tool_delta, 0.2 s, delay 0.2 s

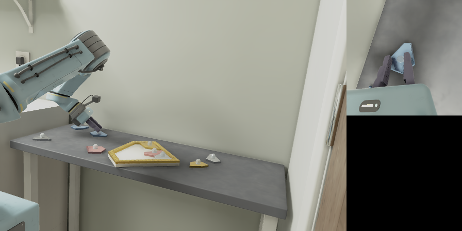R -273 301 1062, 75 66 8, 11 0 -99, 28. Camera 329, 2 20 98, 100 -9 0

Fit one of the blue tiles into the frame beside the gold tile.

R499499501500500500500
